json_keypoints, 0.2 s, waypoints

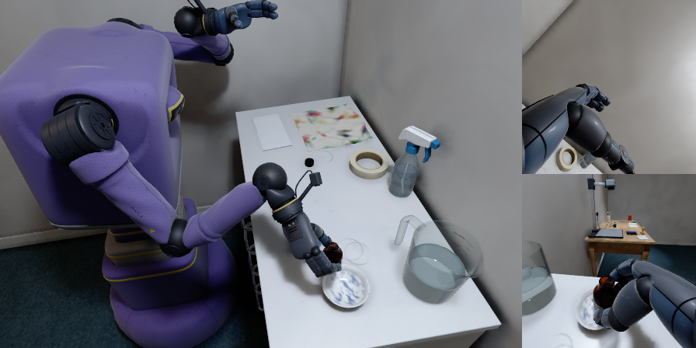R 546 -470 97, 61 -13 -78, -21 -98 0, 34, tips 17 16 105, 26 65 106, 7 65 106. L 478 -9 430, 48 -88 2, -87 -48 -4, 83, tips 17 11 104, 26 -92 107, 7 -92 107. Camera 401 -821 692, 4 73 -69, 99 -14 -8
{"right": {"points": [472.5, -453.7, 190.7, 551.8, -443.2, 97.3, 540.4, -496.0, 97.3], "thumb": [16.8, 15.7, 105.4], "index": [26.3, 65.2, 106.4], "middle": [7.2, 65.2, 106.4]}, "left": {"points": [419.9, 96.0, 427.6, 432.9, -33.8, 427.5, 522.6, 15.7, 431.7], "thumb": [16.7, 10.8, 104.2], "index": [26.3, -91.7, 106.6], "middle": [7.2, -91.7, 106.6]}}

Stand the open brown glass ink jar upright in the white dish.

{"right": {"points": [496.9, -471.9, 177.5, 572.4, -469.5, 82.2, 564.1, -507.7, 82.7], "thumb": [16.9, 22.8, 104.4], "index": [26.3, 60.3, 105.6], "middle": [7.2, 62.4, 105.8]}, "left": {"points": [420.1, 95.8, 427.5, 433.0, -34.1, 427.5, 522.8, 15.4, 431.8]}}
